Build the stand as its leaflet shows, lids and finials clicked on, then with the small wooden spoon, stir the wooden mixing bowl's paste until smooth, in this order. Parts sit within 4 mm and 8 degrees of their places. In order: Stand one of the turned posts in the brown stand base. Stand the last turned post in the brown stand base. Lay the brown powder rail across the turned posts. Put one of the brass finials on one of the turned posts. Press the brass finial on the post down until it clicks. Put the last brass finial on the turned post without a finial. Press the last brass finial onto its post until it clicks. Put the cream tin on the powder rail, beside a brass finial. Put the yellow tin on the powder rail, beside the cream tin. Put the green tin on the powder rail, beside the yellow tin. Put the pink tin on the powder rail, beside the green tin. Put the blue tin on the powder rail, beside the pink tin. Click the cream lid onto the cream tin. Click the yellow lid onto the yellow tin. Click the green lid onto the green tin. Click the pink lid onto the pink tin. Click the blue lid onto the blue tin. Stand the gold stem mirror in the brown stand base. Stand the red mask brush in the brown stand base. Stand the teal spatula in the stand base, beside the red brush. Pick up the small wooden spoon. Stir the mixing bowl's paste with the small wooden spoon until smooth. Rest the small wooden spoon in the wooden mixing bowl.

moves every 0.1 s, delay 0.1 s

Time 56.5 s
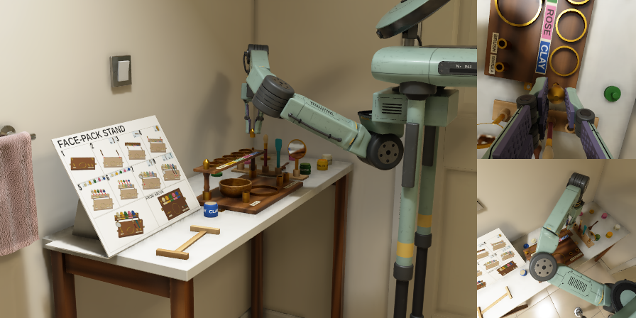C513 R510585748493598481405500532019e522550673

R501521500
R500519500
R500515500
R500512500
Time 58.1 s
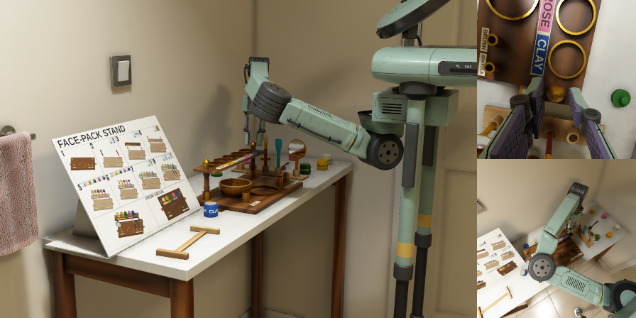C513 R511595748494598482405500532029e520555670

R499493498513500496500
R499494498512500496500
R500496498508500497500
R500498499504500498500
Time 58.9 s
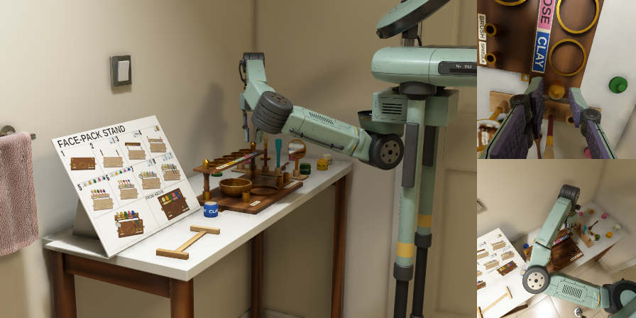C513 R510592747500600500405500532029e521559662

hold
hold
hold
hold
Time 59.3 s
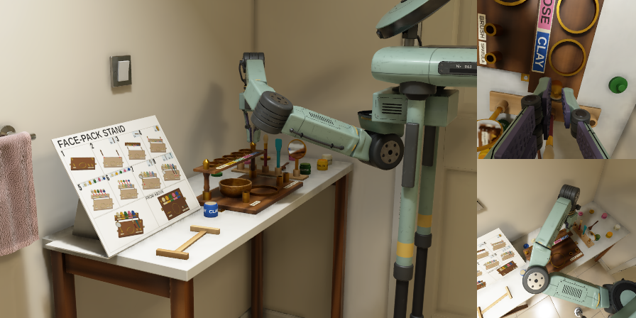C513 R510592747500600500405500532013e521559662

R500501500
R500505500
R500509500
R500510500
R500513500
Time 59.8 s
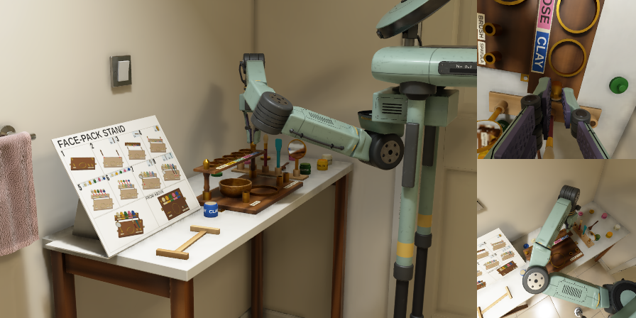C513 R510593747499600500405499532013e520560661

R499513501
R499512500
R499509500
R499505500
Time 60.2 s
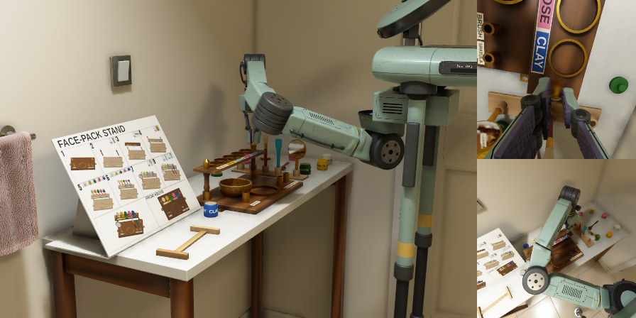C513 R510593747499600501405499532013e520560661

R499502500
R500500500500500500516
R500499500500500500500
hold
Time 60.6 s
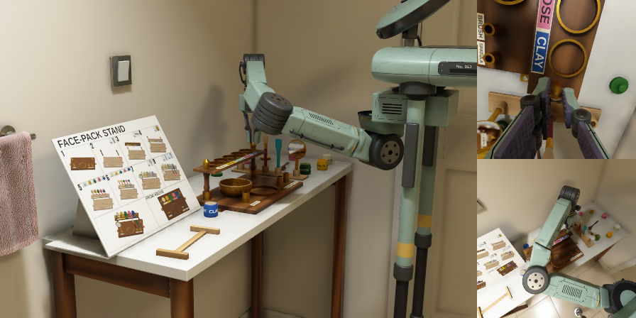C513 R510593747499600500405499532019e521560661

hold
hold
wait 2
R500504500
R500507500
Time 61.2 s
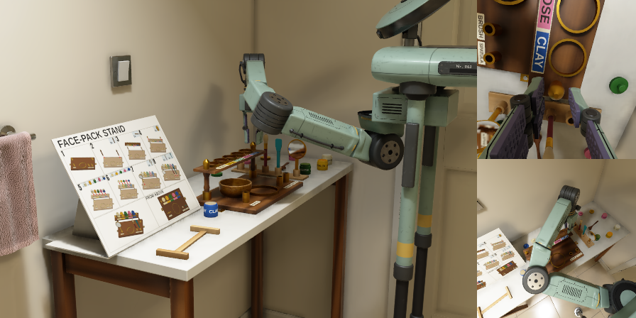C513 R510593747500600500405500532029e520560661

R500509500
R500507500
R500504500
hold
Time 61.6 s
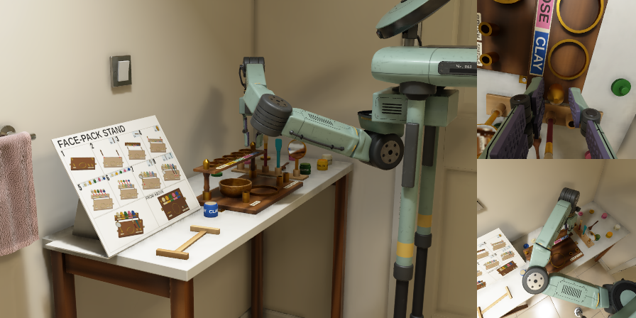C513 R510596747500600500405500531029e520561661

hold
R500500500500500500483
hold
hold
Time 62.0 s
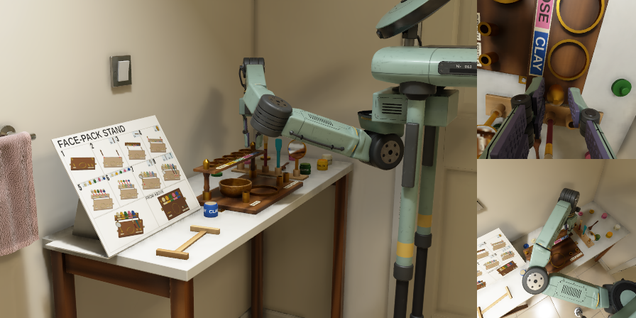C513 R510596747500600500405500531022e520561661

hold
hold
hold
hold
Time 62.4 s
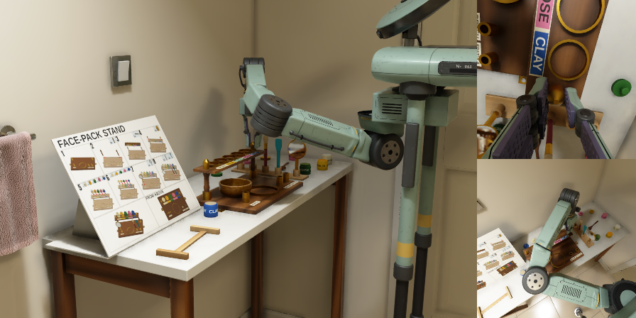C513 R510596747500600500405500531019e520561661

R500500500500500500490
R500499500
R500496500
R500495500
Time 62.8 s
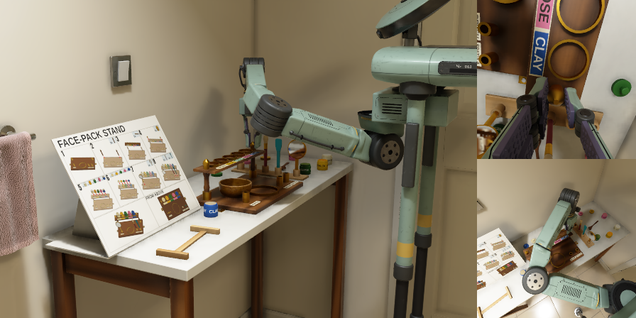C513 R510596747500600500405500531019e520561661

hold
hold
hold
R500502500
R500505500500500500516
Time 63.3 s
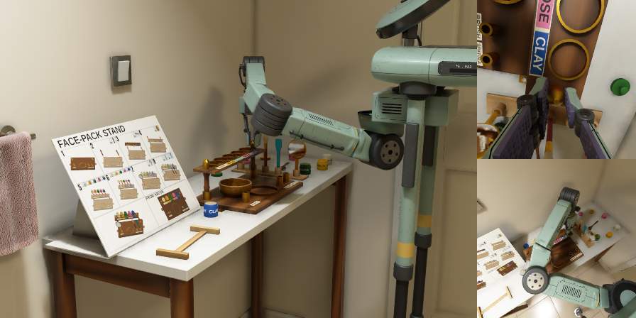C513 R510596747500600500405500532019e520561661

hold
hold
hold
R500499500
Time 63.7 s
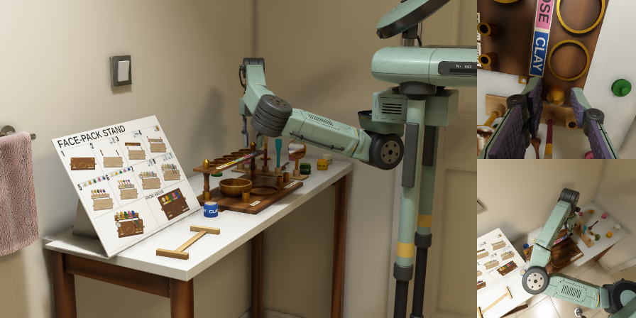C513 R510597747500600500405500531035e520561661

R500491500
R502483503
R507479517
R512481533
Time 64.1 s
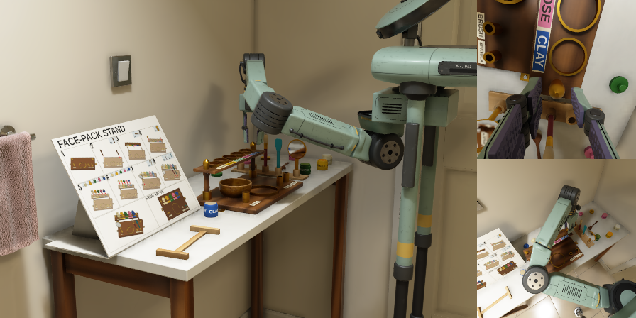C513 R511591749500600500405499531035e520558664

R518485544
R522488547500501500523
R523493541500506500500
R520499531500511500500
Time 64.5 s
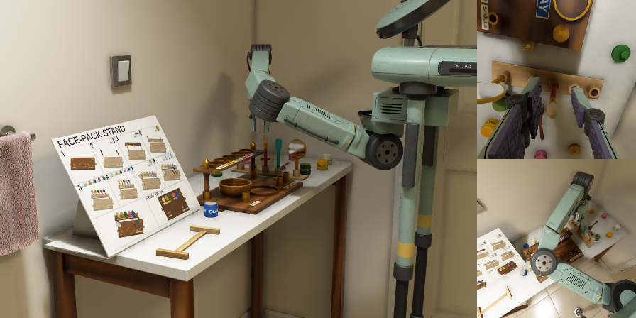C513 R519586767500600500406500535040e520553681

R516502521501515500500
R515503517501518500500
R517505516501520500500
R518507517500520500500
